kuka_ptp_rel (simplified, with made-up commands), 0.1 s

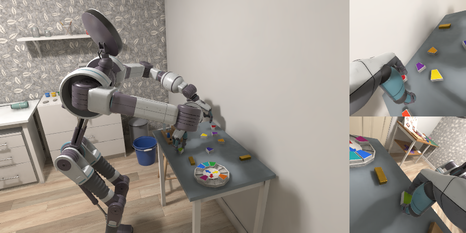R joints 103 11 -107 96 100 -100 -138, 509 51 31, 1 0 -100, -71 -70 -1, 21, tips 21 29 153, 22 86 154, 9 54 87. L joints 96 68 -90 109 53 -46 44, 712 335 92, -2 0 -100, -98 20 2, 46, tips 21 -12 153, 21 -104 155, 9 -54 93. Torso joints 461. Base. Camera 440 -1241 828, 3 92 -40, 100 -4 -3

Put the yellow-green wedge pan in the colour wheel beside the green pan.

R: PTP_REL {A1 0.65, A2 0.43, A3 0.30, A4 0.23, A5 1.22, A6 0.17, A7 1.02}
R: GRIP(5.4)
R: SET_middle({middle_x 0.0, middle_y 0.3, middle_z -2.2})
L: PTP_REL {A1 -0.83, A2 -1.40, A3 0.78, A4 -0.41, A5 -3.20, A6 -4.76, A7 8.30}
L: GRIP(46.8)
